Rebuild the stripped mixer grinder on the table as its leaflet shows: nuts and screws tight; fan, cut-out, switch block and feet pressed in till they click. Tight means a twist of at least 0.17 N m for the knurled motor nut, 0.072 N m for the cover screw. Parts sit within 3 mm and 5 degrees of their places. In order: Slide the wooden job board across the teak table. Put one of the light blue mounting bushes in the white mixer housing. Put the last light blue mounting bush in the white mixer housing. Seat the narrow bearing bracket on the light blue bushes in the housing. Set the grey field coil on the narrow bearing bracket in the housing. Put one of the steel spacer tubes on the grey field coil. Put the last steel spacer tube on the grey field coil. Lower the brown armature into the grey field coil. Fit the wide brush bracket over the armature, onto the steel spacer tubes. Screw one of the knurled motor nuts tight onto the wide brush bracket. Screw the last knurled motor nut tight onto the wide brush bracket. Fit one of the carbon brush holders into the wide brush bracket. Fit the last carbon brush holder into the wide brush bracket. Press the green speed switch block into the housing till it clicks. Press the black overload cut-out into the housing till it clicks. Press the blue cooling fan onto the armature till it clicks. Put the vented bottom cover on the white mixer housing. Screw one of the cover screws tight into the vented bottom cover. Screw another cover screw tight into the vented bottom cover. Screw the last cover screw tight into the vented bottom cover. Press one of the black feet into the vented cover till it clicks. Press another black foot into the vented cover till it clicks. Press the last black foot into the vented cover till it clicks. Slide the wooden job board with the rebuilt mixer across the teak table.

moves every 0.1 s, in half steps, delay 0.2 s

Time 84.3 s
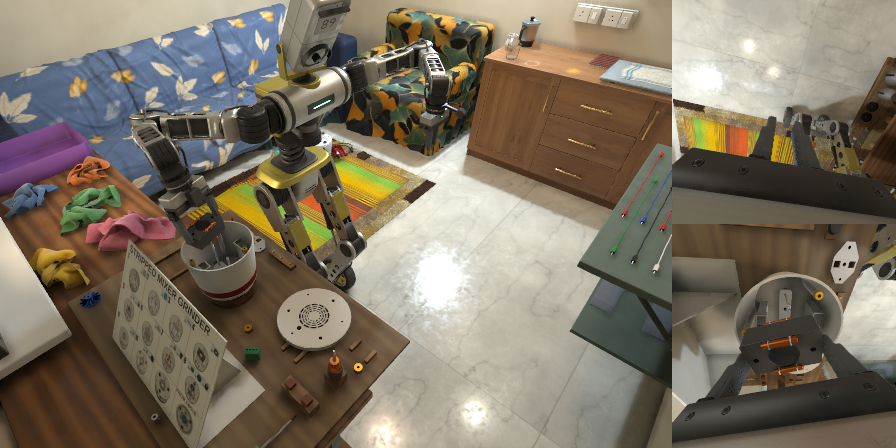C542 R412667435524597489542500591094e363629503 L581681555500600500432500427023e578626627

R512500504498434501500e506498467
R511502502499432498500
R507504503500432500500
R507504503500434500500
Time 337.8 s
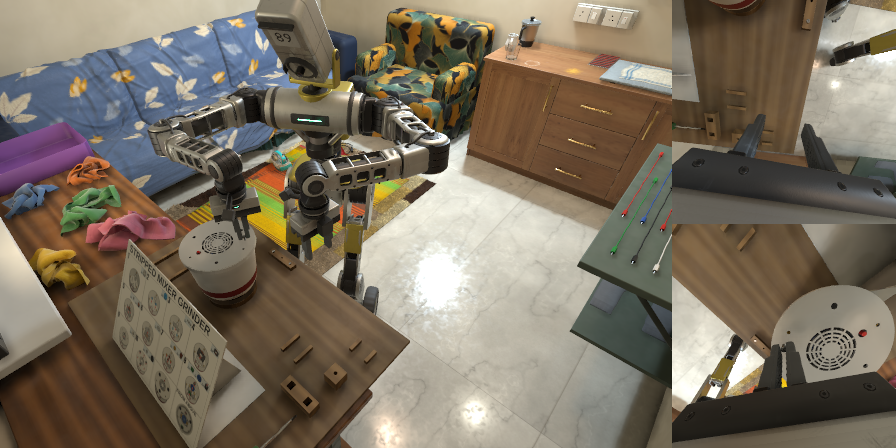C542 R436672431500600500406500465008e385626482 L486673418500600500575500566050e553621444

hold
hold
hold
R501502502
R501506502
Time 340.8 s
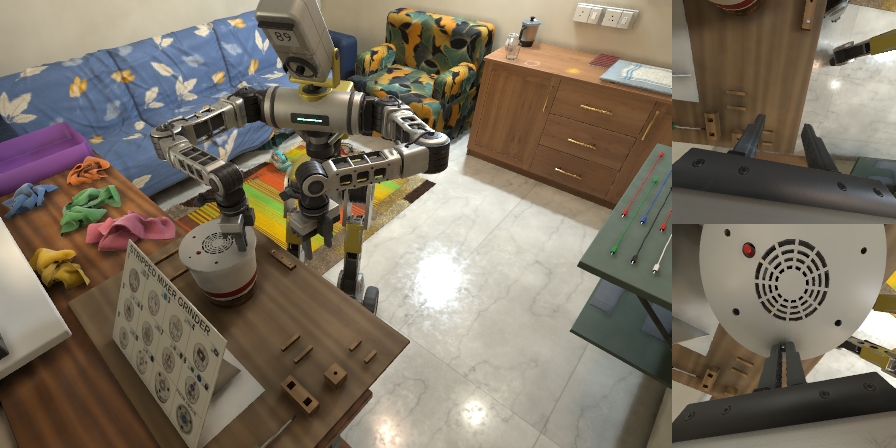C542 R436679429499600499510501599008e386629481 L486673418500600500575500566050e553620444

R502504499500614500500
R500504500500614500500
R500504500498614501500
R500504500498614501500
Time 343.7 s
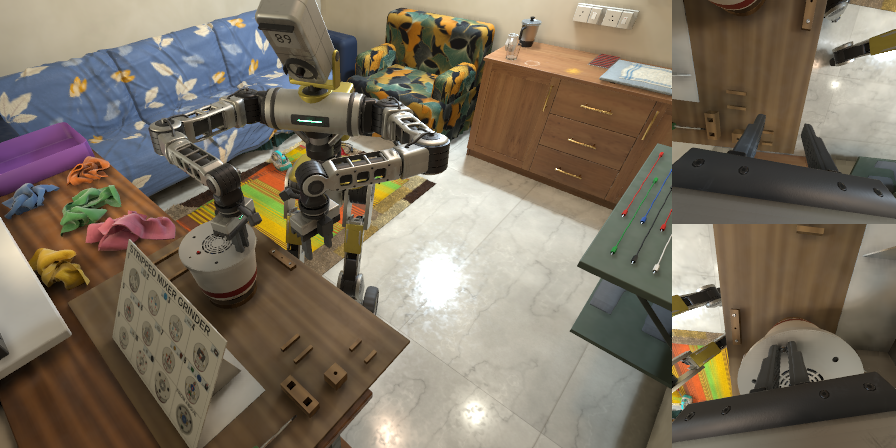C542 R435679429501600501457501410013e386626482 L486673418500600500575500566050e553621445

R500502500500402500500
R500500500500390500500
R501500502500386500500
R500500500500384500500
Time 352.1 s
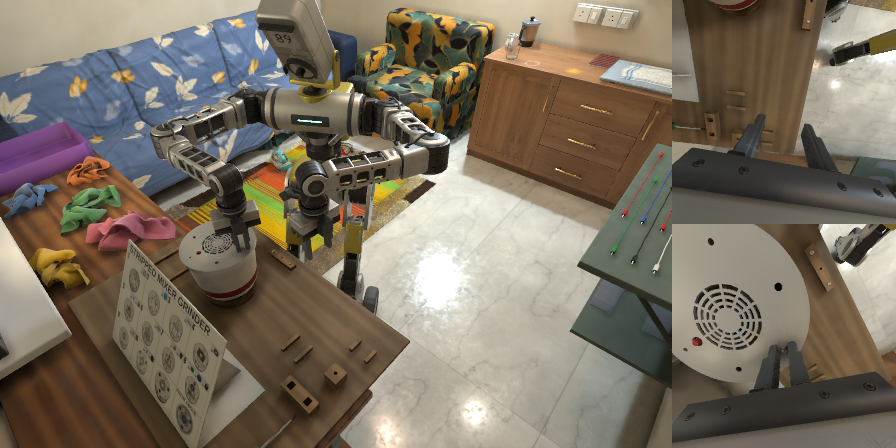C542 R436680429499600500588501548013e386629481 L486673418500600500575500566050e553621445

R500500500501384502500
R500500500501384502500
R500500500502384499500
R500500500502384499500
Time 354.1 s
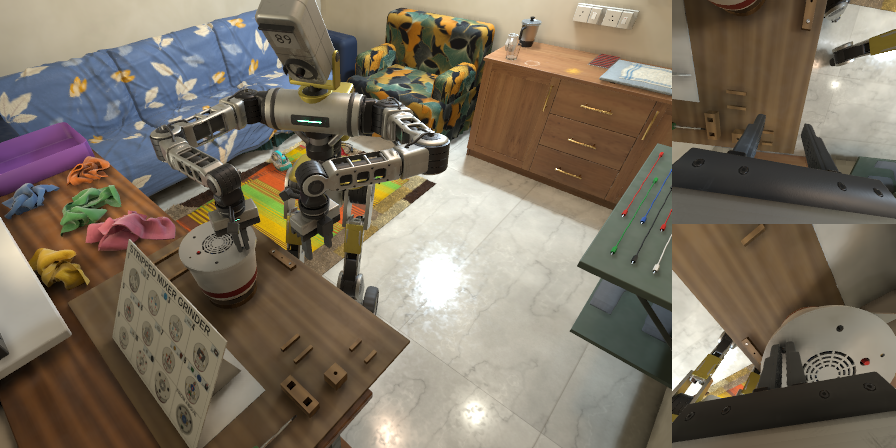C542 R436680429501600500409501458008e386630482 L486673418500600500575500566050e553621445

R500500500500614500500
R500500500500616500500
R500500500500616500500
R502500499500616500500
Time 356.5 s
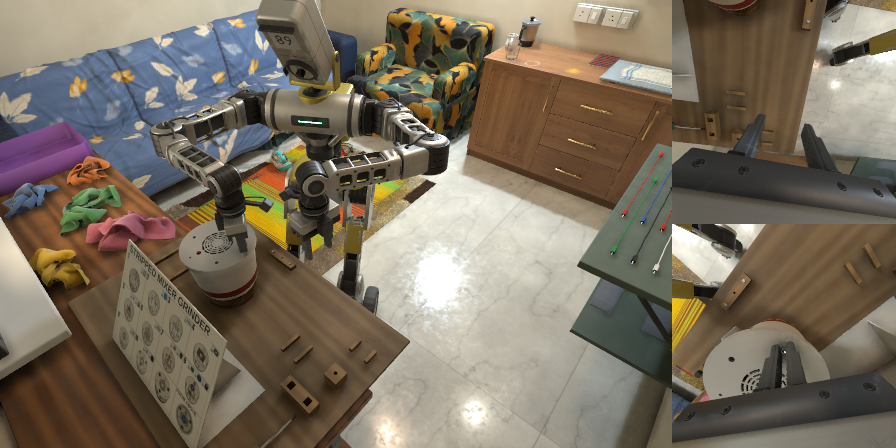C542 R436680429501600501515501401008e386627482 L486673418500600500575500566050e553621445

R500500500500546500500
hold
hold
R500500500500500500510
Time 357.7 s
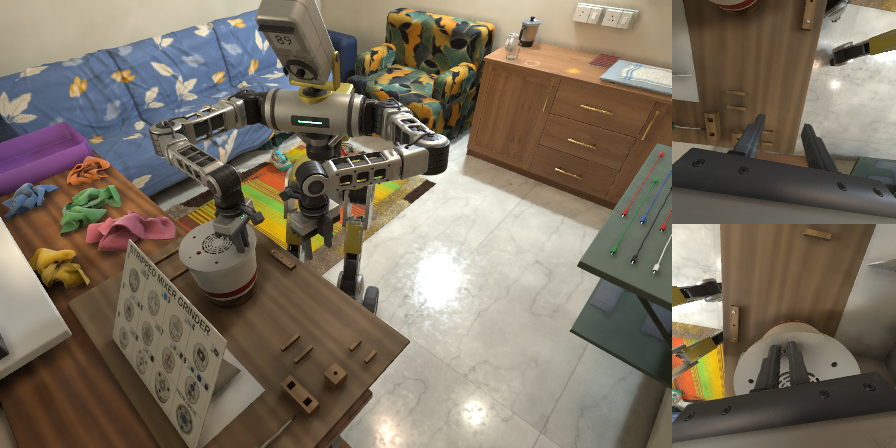C542 R436680429501600501470501404013e386627482 L486673418500600500575500566050e553621445

R500500500500388500500
R500500500500384500500e502496499
R500500500500384500500
R500498500500384500500
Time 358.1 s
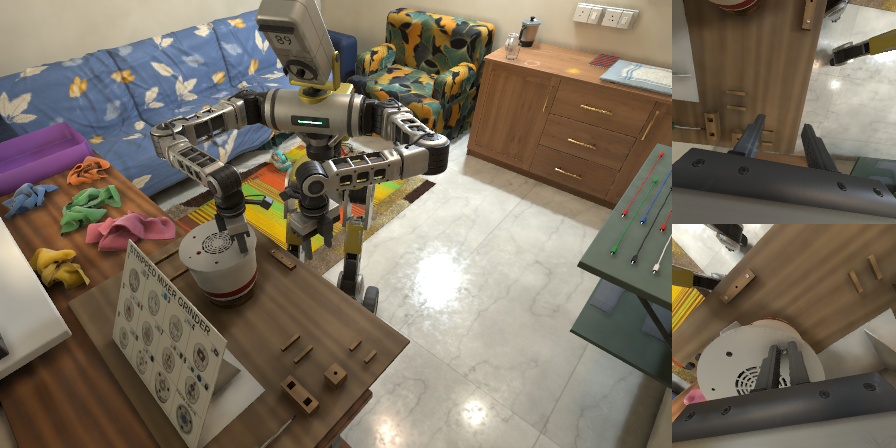C542 R436680429500600501545501411013e386628482 L486673418500600500575500566050e553621445

R500500500500384500500
R499500498500384500500
R500500500500384500500
R500500500500384500500
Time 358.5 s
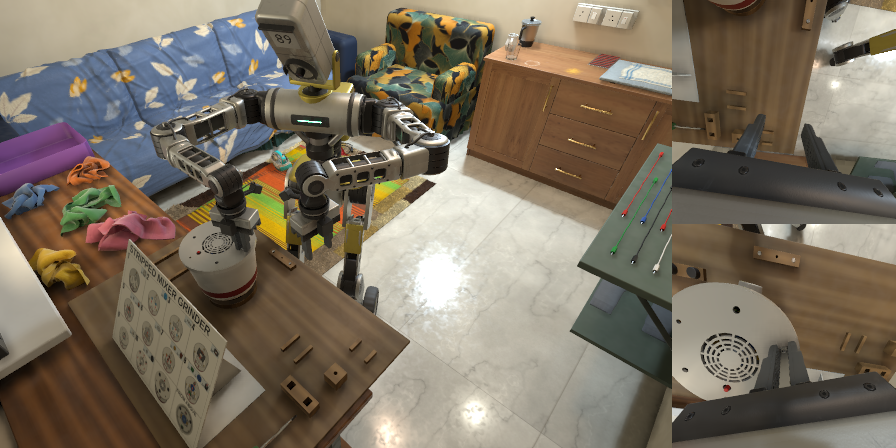C542 R436680429499600501597501476013e387628481 L486673418500600500575500566050e553621445

R500500500500384500500
R500500500500386500500
R500500500500386500500
R500500500500384500500
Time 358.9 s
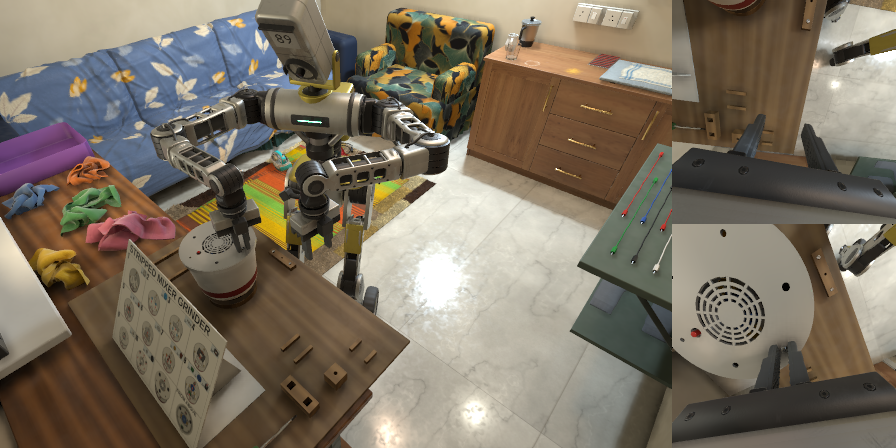C542 R436680429499600500582501557013e387629481 L486673418500600500575500566050e553621445

R500500500502384499500
R500500500502384499500
R499500498500384500500
R500500500500384500500
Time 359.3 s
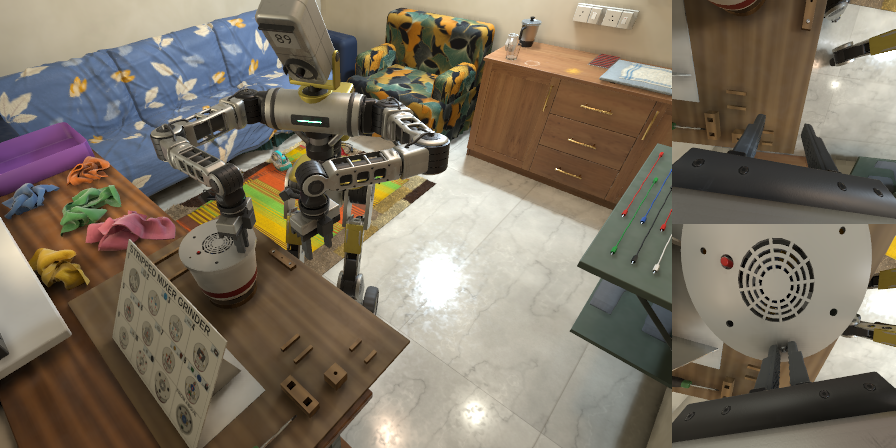C542 R436680429499600499511501599013e386630482 L486673418500600500575500566050e553621445

R500500500500386500500
R500500500500386500500e498496501
R500500500500384500500
R500500500500384500500
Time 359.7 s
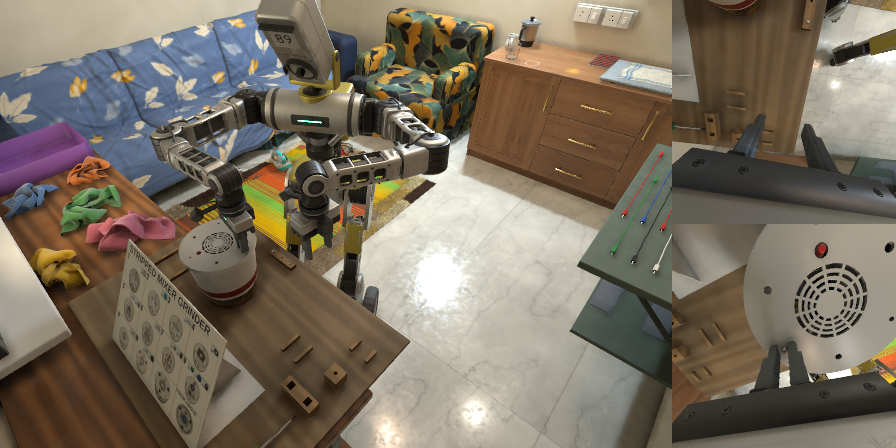C542 R436680429500600499433501574013e386630482 L486673418500600500575500566050e553621445

R500500500500384500500
R500500500500386500500
R501500502501402502500
R501500502501424502487
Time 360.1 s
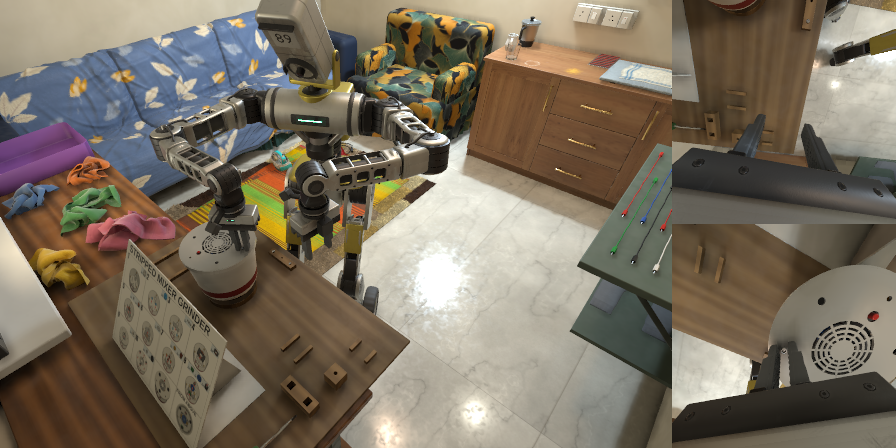C542 R436680429501600499400501498013e386630482 L486673418500600500575500566050e553621445

R502500499500454500500
hold
R500500500500496500500
R500500500500502500500
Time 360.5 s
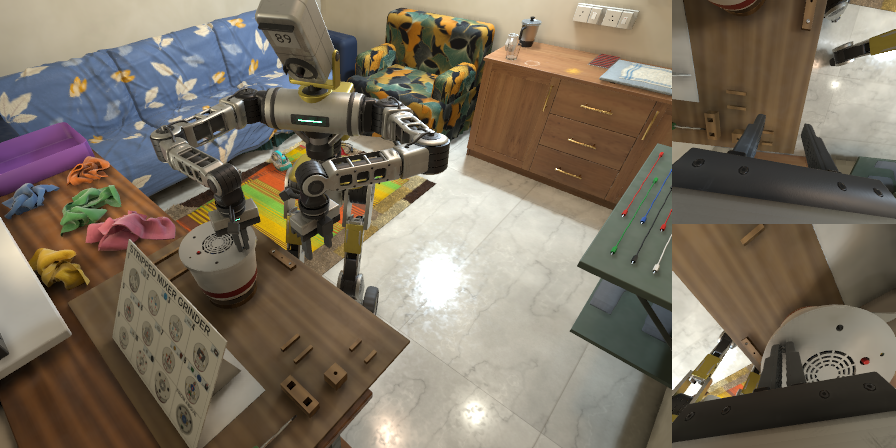C542 R436679429501600500412501452007e386631482 L486673418500600500575500566050e553621445

R500500500500528500500
R502500499500560500500
R502502499500588500500
R502502499500606500500
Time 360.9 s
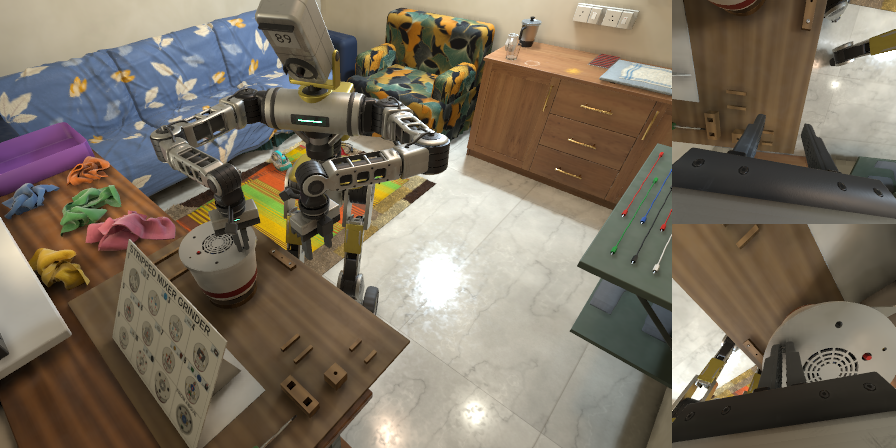C542 R436679429501600500406501465007e386631482 L486673418500600500575500566050e553621445

R499502498500612500500
R499502498500614500500
R499502498498616501500e500494500
R499502498498616501500
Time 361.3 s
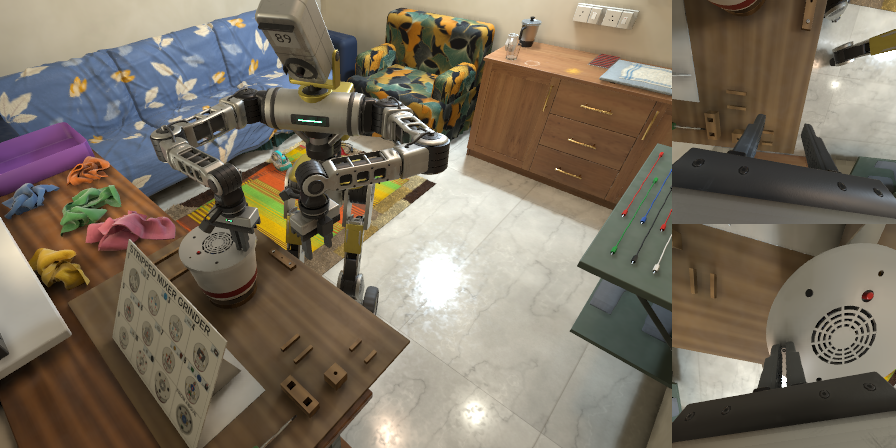C542 R436680429500600500408501540007e386631482 L486673418500600500575500566050e553621445

R499502498498616501500
R499502498499616498500
R499502498499616498500
R499502498498616501500
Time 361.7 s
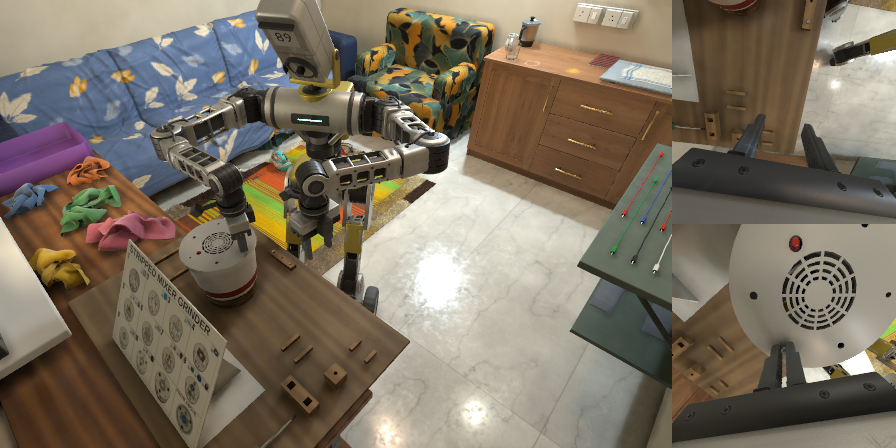C542 R436680429499600499470500595007e386630482 L486673418500600500575500566050e553621444

R499502498498616501500e505490497
R499502498500616500500
R499502498500616500500
R499502498500616500500
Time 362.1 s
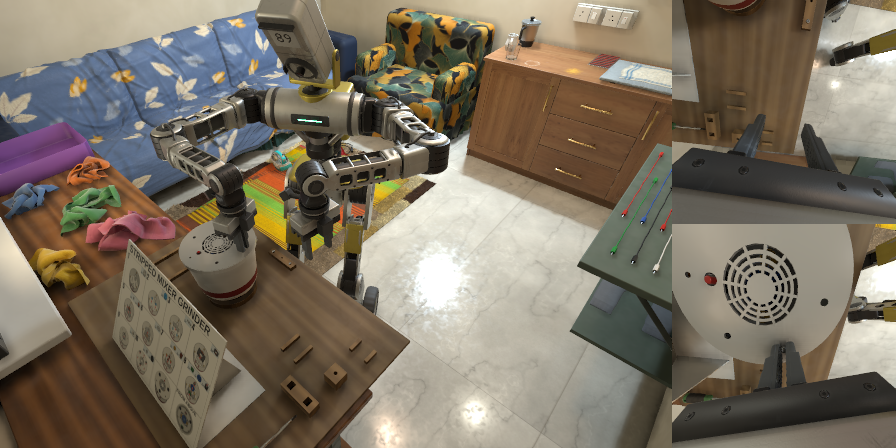C542 R436680429499600500552501585007e386629482 L486673418500600500575500566050e553621444

R499502498498616501500
R500502500498616501500
R500502500500616500500
R500502500500616500500
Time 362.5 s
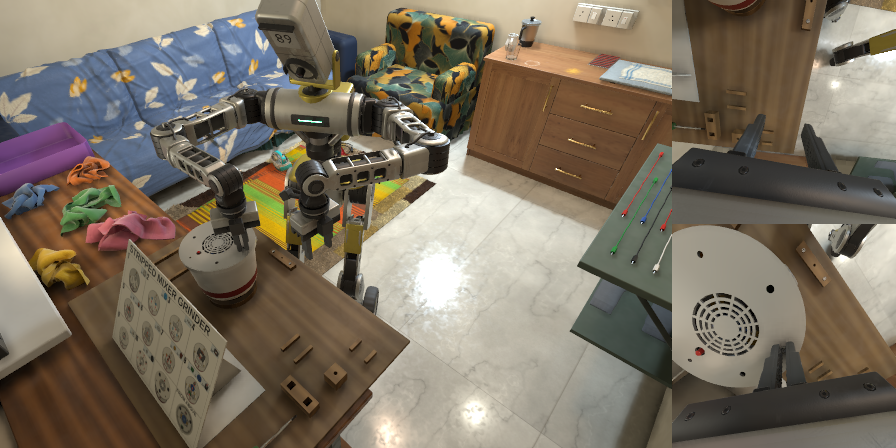C542 R436680429499600500599501517007e387629481 L486673418500600500575500566050e553621445

R500502500500616500500
R500502500500616500500
R500502500500616500500
R500502500500616500500e502490499
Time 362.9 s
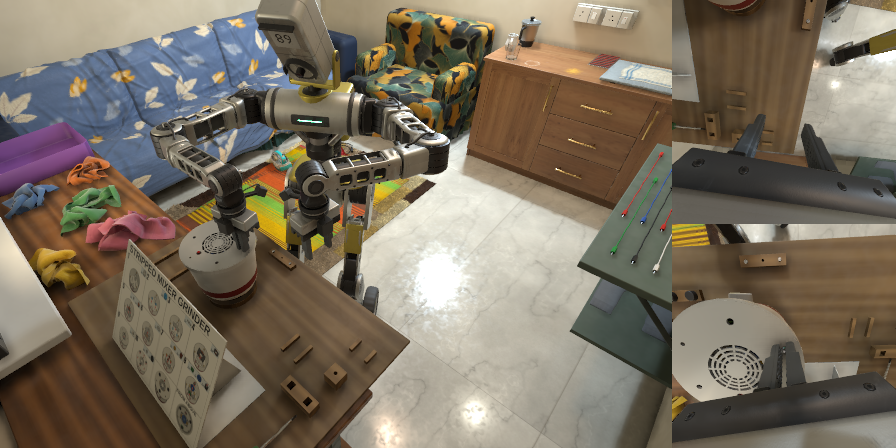C542 R436680429500600501577501437007e386628482 L486673418500600500575500566050e553621445

R500502500500616500500
R500502500500614500500
R500502500500598500500
R500502500500576500500
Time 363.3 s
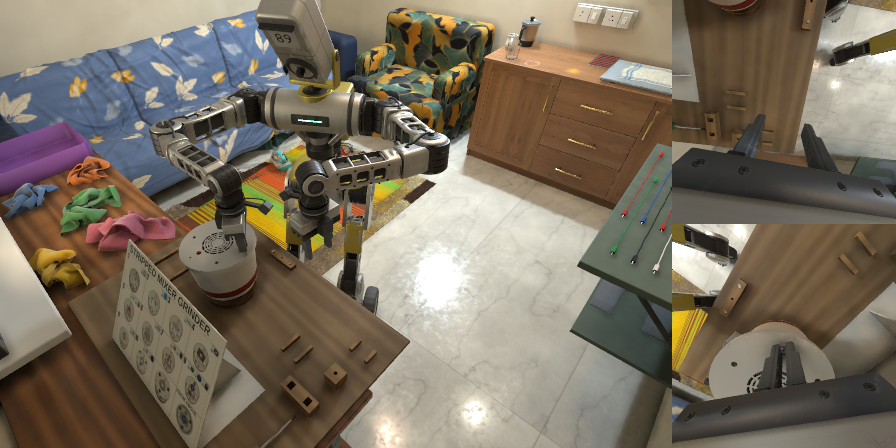C542 R436680429501600501493501400007e386627482 L486673418500600500575500566050e553621445

R500502500500546500500
hold
hold
R500502500500500500510
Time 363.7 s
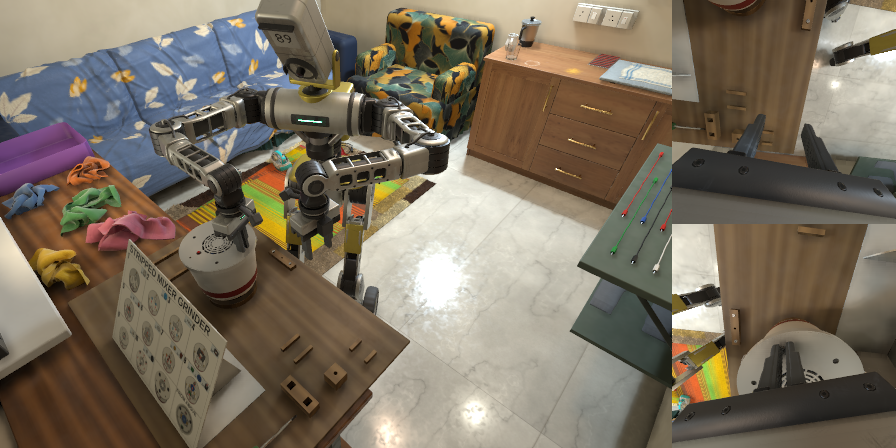C542 R436680429501600500457501410007e386627482 L486673418500600500575500566050e553621445

R500502500500500500506
R500502500500498500500
R500500500500472500500
R500500500500440500500
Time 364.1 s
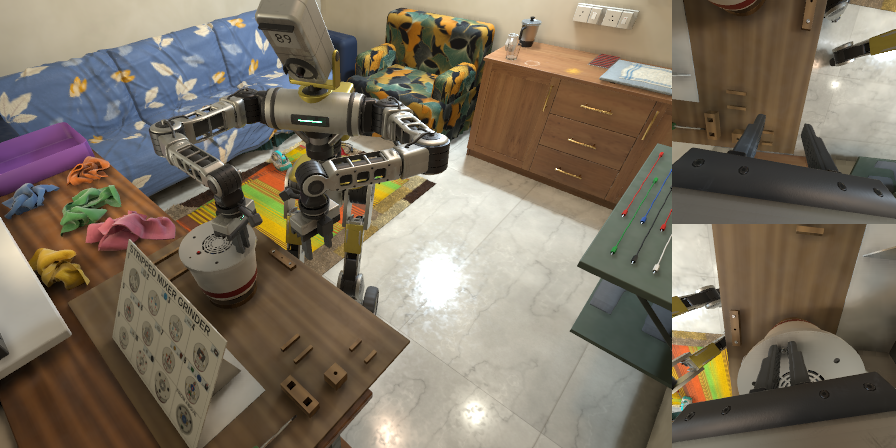C542 R436680429501600500457501410013e386627482 L486673418500600500575500566050e553621445

R500500500500410500500
R502500499500392500500
R500500500500386500500
R500500500500384500500
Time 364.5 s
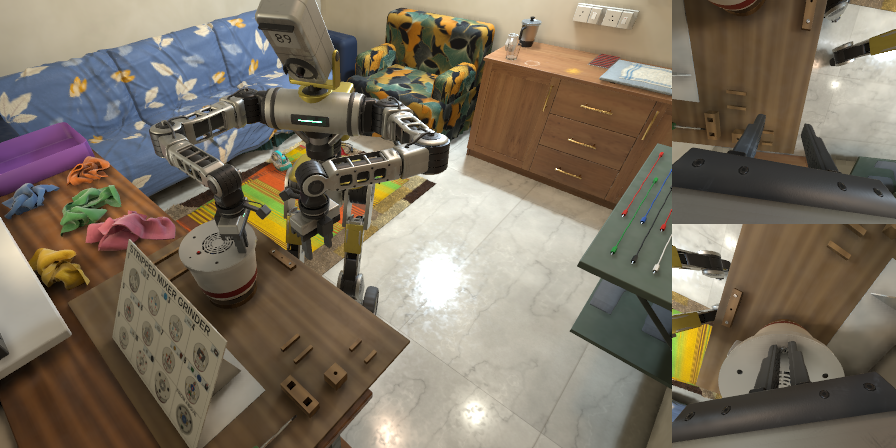C542 R436680429501600501505501400013e386627482 L486673418500600500575500566050e553621445

R499500498500382500500
R499500498500382500500
R500500500500384500500
R500500500500384500500
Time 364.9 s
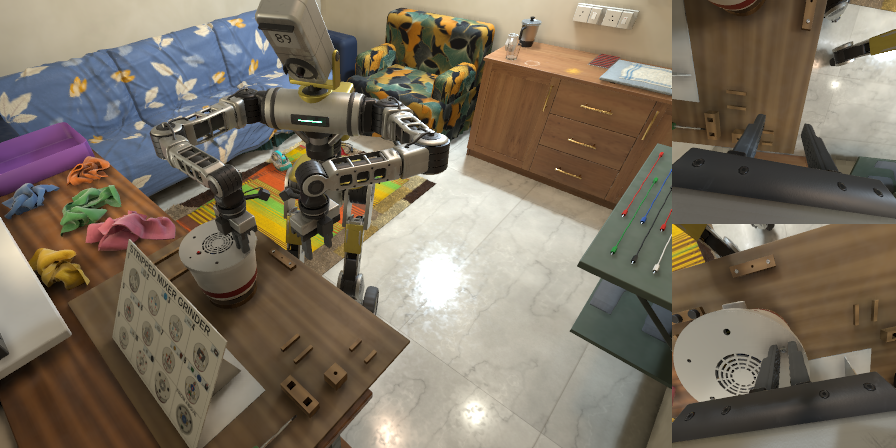C542 R436680429500600501579501439013e386628481 L486673418500600500575500566050e553621445

R500500500500382500500
R500500500500382500500
R500500500500384500500
R500500500500384500500
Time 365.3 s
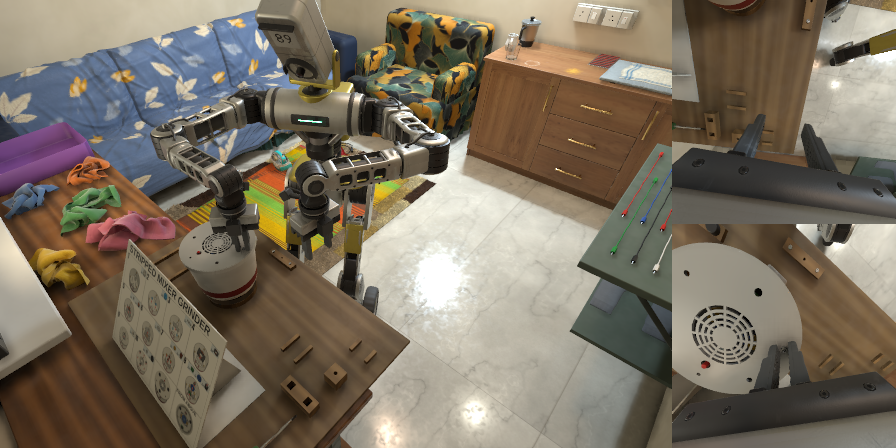C542 R436680429499600500598501520013e387629481 L486673418500600500575500566050e553621445

R500500500500382500500
R500500500500382500500
R500500500500384500500
R500500500500384500500e500492500
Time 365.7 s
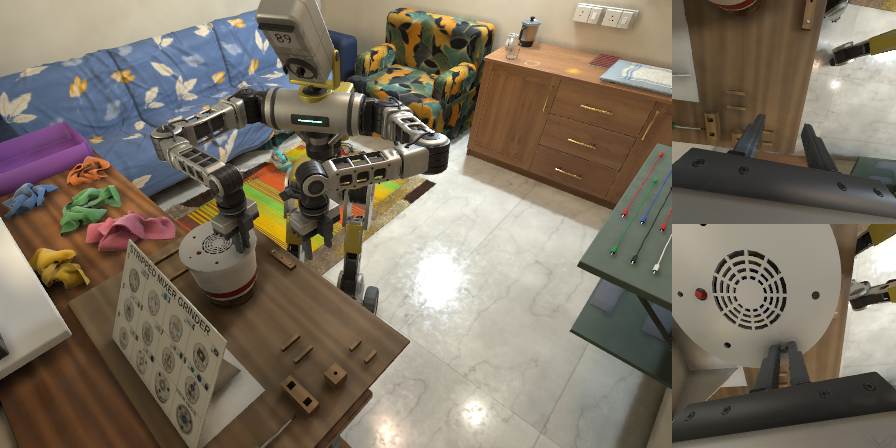C542 R436680429499600500549501587013e386630481 L486673418500600500575500566050e553621445

R500500500500382500500
R500500500500384500500
R500500500500400500500
R500500500500422500487
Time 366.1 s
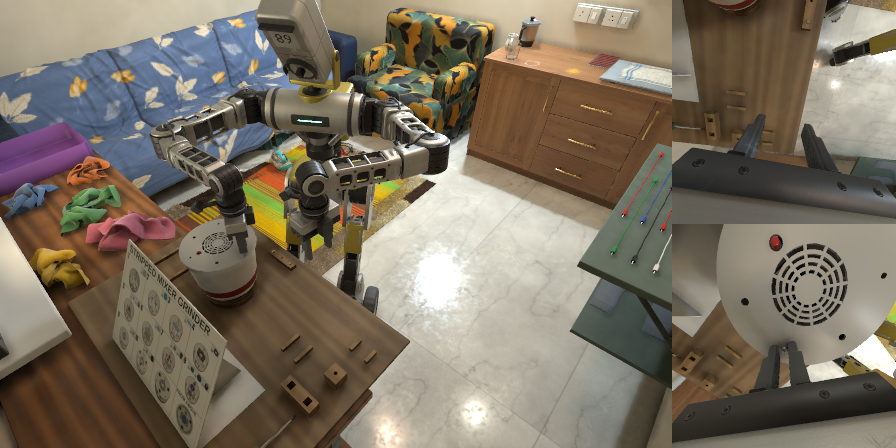C542 R436680429500600499465501594013e386629482 L486673418500600500575500566050e553621445

R500500500500454500500
hold
hold
R500500500500502500500
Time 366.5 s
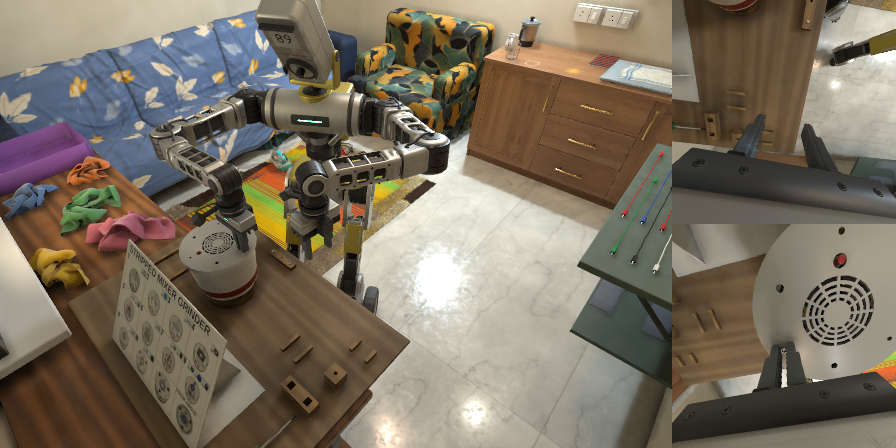C542 R436680429500600499426501567008e386630482 L486673418500600500575500566050e553621445

R500500500500528500500
R500500500500562500500
R500500500500592500500
R500500500500610500500
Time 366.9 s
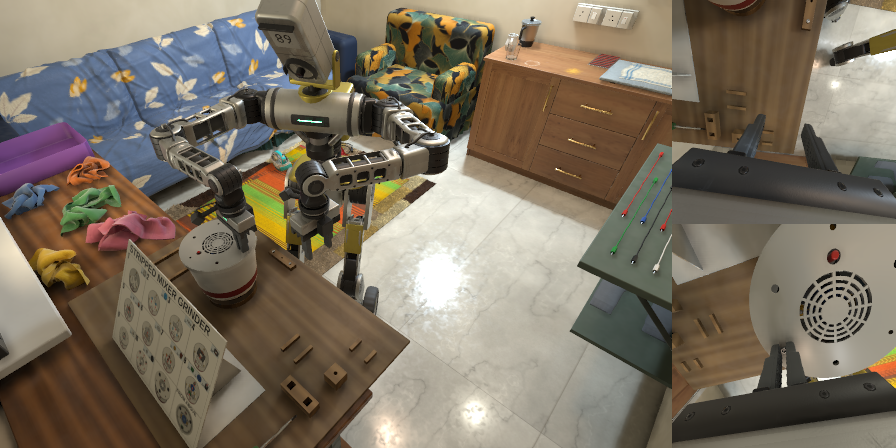C542 R436680429500600499442501582008e386630482 L486673418500600500575500566050e553621445

R500500500500618500500
R500500500500620500500
R500500500500620500500
R500500500500620500500
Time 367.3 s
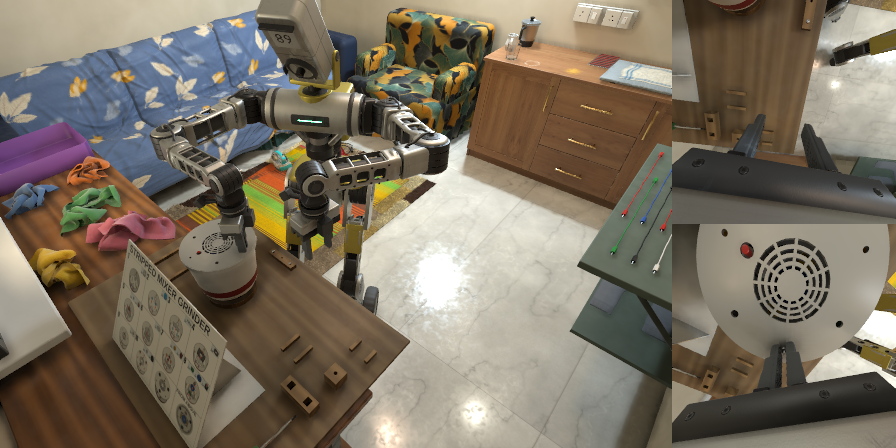C542 R436680429499600499511501599008e386630482 L486673418500600500575500566050e553621445

R499500498500620500500
R499500498500622500500
R499500498500622500500e503490498
R499500498498620501500
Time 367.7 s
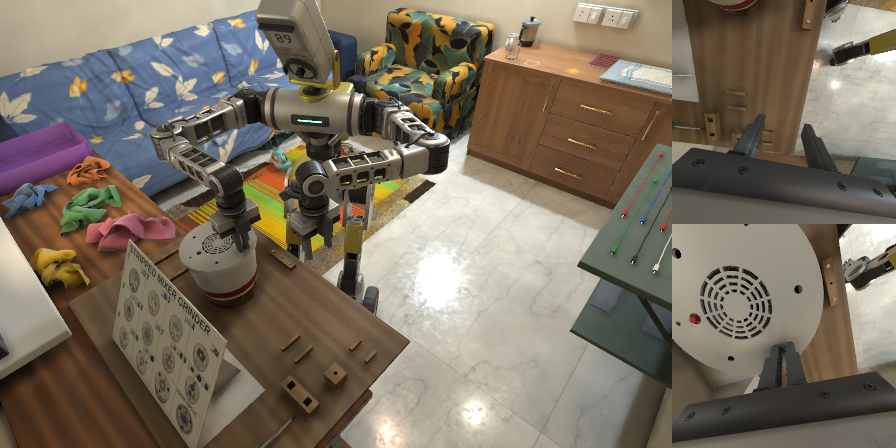C542 R436680429499600500584501554008e386630481 L486673418500600500575500566050e553621445

R500500500498620501500
R500500500500620500500
R500502500500620500500
R500502500501620502500
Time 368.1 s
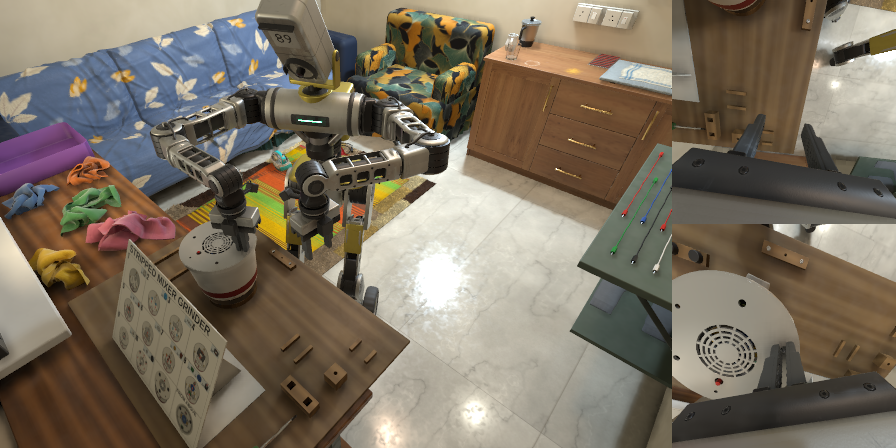C542 R436680429500600500595501469008e387628481 L486673418500600500575500566050e553621445

R500502500501604502500
R500502500500580500500
R500502500500548500500
R500502500500520500500
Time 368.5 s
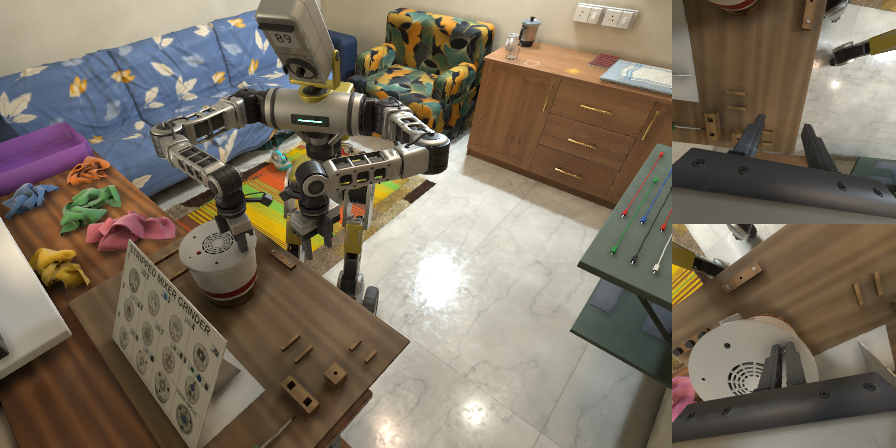C542 R436680429500600501539501408007e387628481 L486673418500600500575500566050e553621445

hold
hold
R500502500500526500500
R500502500500552500500
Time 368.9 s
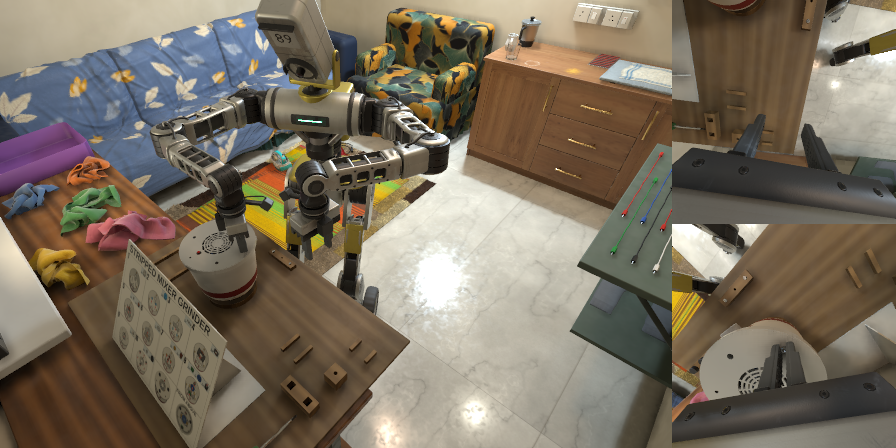C542 R436680429500600501531501405007e387628481 L486673418500600500575500566050e553621445

R500502500500572500500
R500502500500580500500
R498502501500572500500
R498502501500554500500
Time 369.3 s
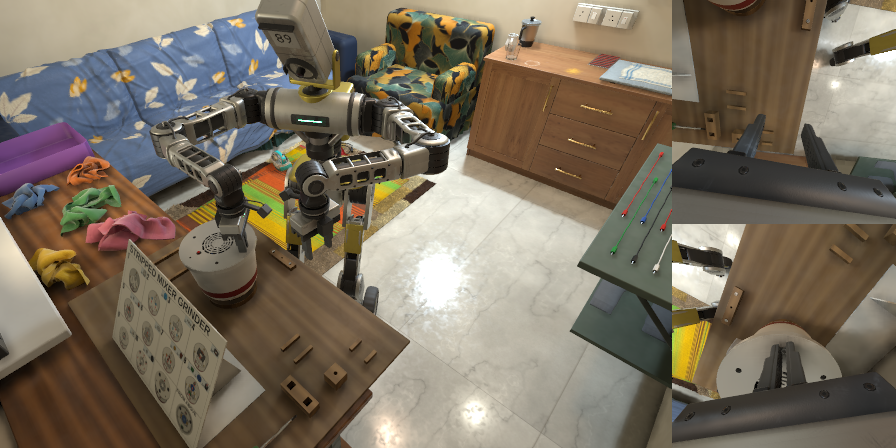C542 R436680429501600501491501400008e386628482 L486673418500600500575500566050e553621445

R498502501500530500500
hold
hold
R498502501502500499510
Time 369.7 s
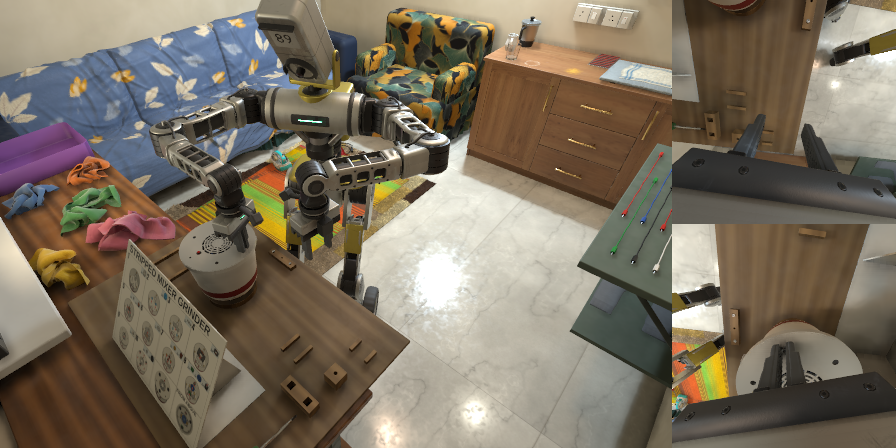C542 R436680429501600500459500409007e386627482 L486673418500600500575500566050e553621445

R498502501502500499508
hold
hold
hold
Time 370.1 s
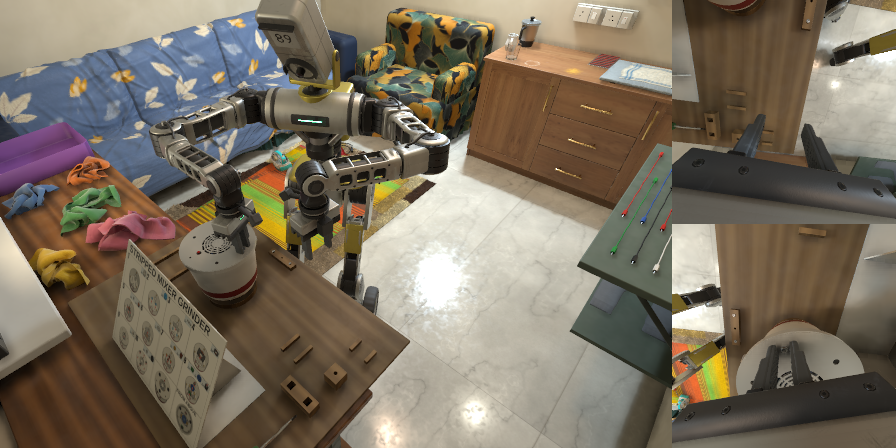C542 R436680429501600500459501409015e386628482 L486673418500600500575500566050e553621445

hold
R502486499
R501472502500498500500
R503476508500482500500
R503492515500462500500
R505498521500446500500
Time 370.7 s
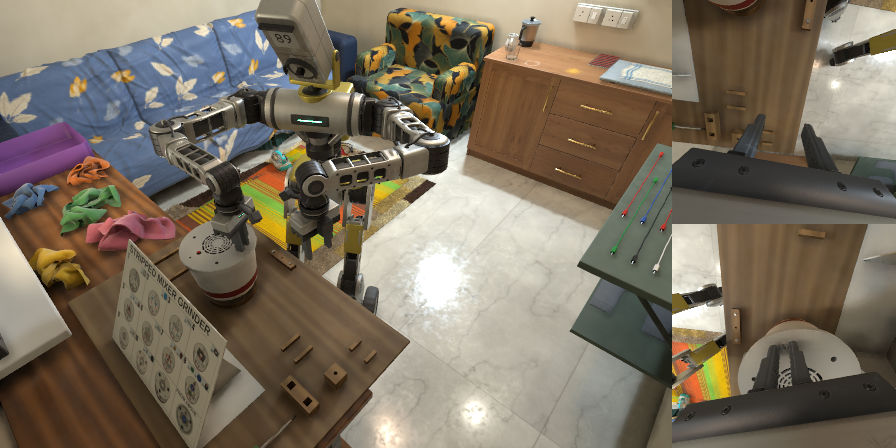C542 R436677429501600501460501409015e386626482 L486673418500600500575500566050e553621445

R505500525500436500503
R506500527500432500500e492496506
R506500527500430500500
R506500527500430500500
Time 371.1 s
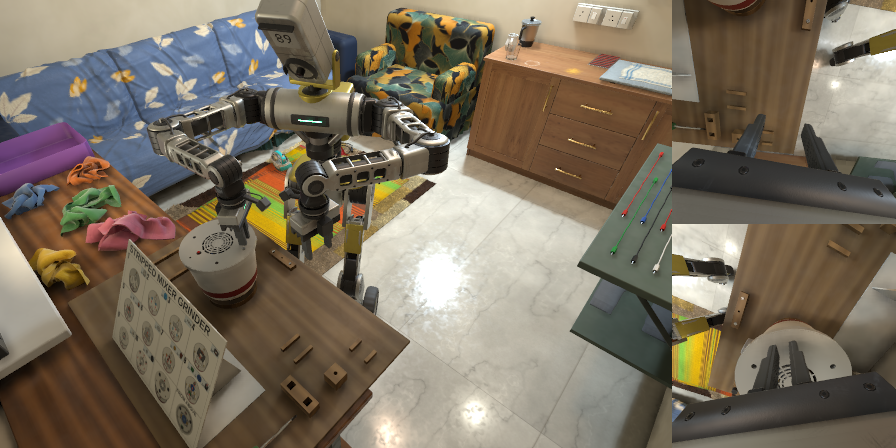C542 R437676433501600501495501400018e384626483 L486673418500600500575500566050e553621445

R506502527500430500500
R505500525500430500500
R505500525500432500503
R506500527500432500500
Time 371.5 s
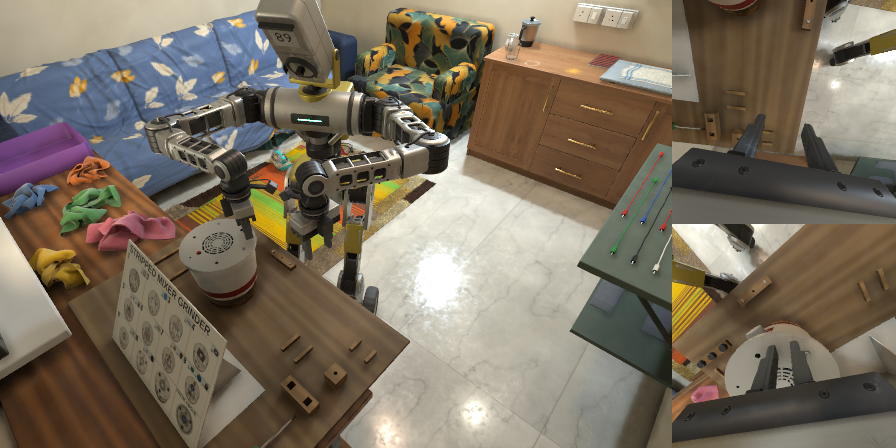C542 R438676439500600501545501411018e382626485 L486673418500600500575500566050e553621444

R506500527500430500500
R506500527500430500500
R506500527500430500500
R506500527500430500500
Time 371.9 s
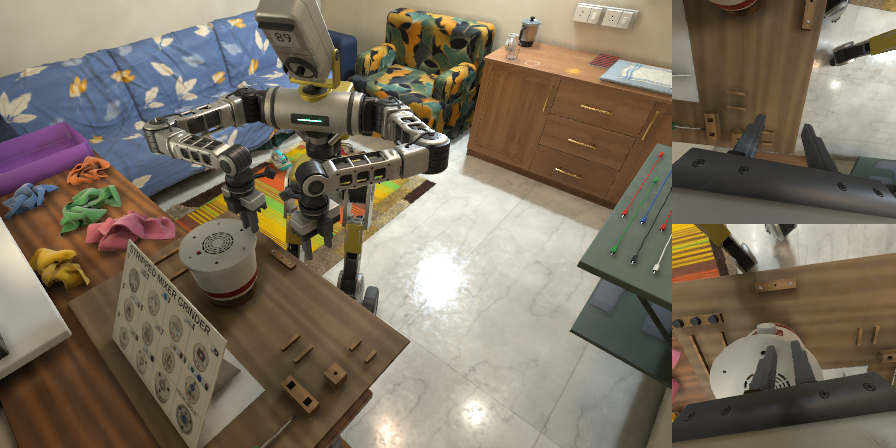C542 R439676446500600500587500450021e380627486 L486673418500600500575500566050e553621444

R506500527500432500500
R506500527502432499503
R506500527502430499500
R505500525500430500500
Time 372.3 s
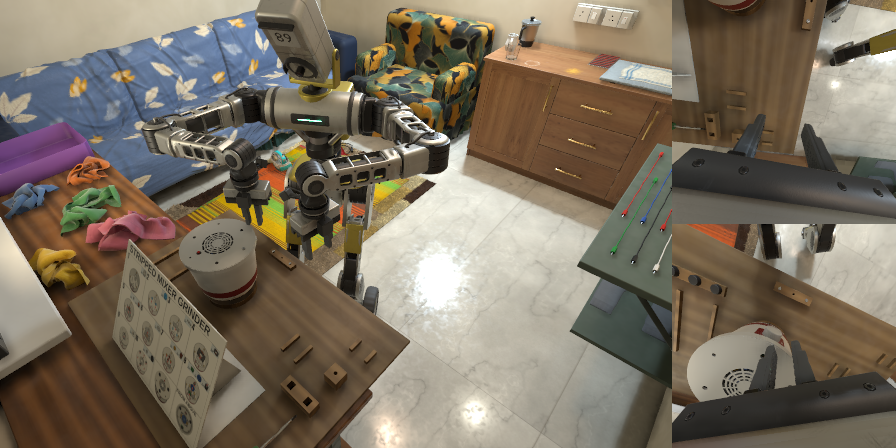C542 R441676451500600500600500493021e379628487 L486673418500600500575500566050e553621444

R505502525500430500500
R506504527500432500500e496496505
R506504527500432500503e496496505
R504506524500430500500
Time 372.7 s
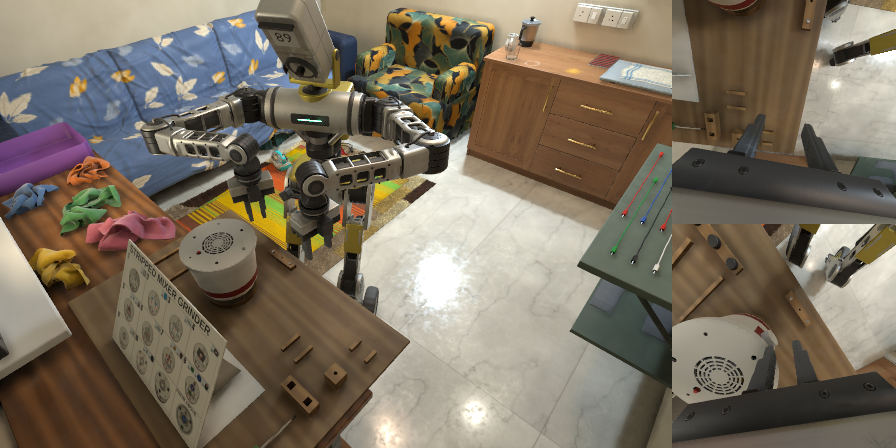C542 R442676456500600500590500544024e378629488 L486673418500600500575500566050e553621444

R504508524502430499500
R506514523502430499500
R505516521500430500500
R504520519500432500500
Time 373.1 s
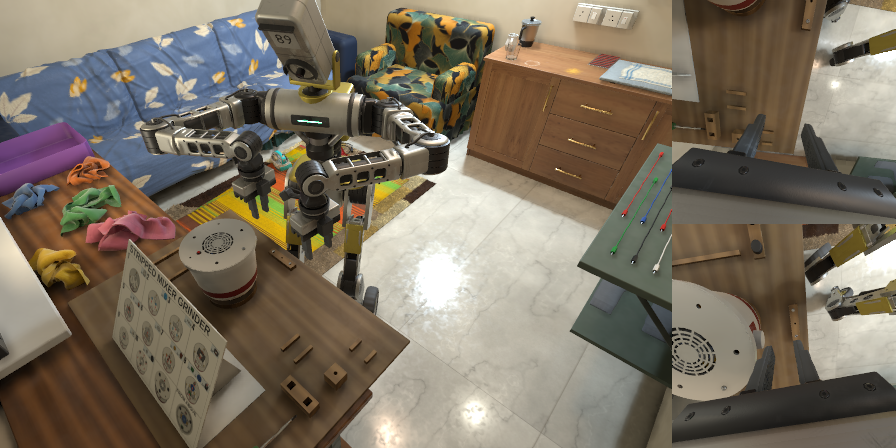C542 R443677462500600500557500582027e377629489 L486673418500600500575500566050e553621445

R504524519500432500503
R504530517500430500500
R505536514500430500500
R503544512502430499500
